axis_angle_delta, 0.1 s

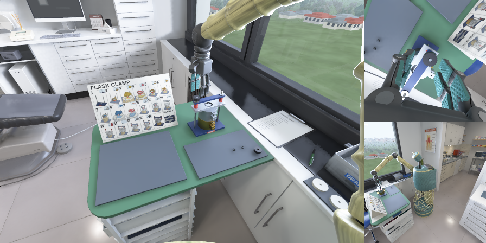R 819 -151 268, 1 0 -100, 84 55 0, 52. Base. Head -5 40. Camera 135 -7 654, 76 -7 -64, -9 -100 0

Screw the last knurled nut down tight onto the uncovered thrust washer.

position: -2.1 -3.2 -0.3; rotation: 0.00 0.00 1.00 12.0
base: 0.0 0.0 0.0
head: -0.1 0.0
